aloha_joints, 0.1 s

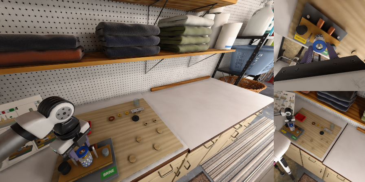R joints -90 101 65 135 64 99 84, 524 98 154, 0 0 -100, 71 -70 0, 45. Torso joints 675. Base. Camera 253 -35 557, 79 -33 -51, -39 -92 0
[-1.562, 1.768, 1.132, 2.360, 1.114, 1.728, 1.468, 0.41, 0.675, 0.000, 0.000, 0.000]

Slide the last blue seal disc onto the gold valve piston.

[-1.565, 1.745, 1.175, 2.386, 1.160, 1.707, 1.462, 0.28, 0.675, 0.000, 0.000, 0.000]
